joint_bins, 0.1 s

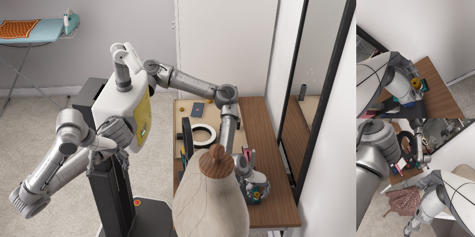R joints 125 146 -66 126 -46 113 158, 130 -428 570, -3 -23 -97, 76 63 -17, 104, tips 9 -10 133, 25 112 135, 7 113 135, -11 113 131. L joints 82 12 -94 85 48 -82 116, 659 -121 156, -2 -2 -100, -96 -29 2, 35, tips 15 -26 134, 25 -76 136, 7 -78 135, -11 -43 70. Torso joints 795. Base. Camera 588 -1190 1515, -19 73 -65, 98 22 -4

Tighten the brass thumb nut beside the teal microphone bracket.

128 128 128 128 128 128 128 255 128 128 128 128 128 128 128 128 128 128 128 128 127 116 135 107 138 109 149 85 128 128 128 128 128 128 128 128 128 128 128 128 128 128 128 128
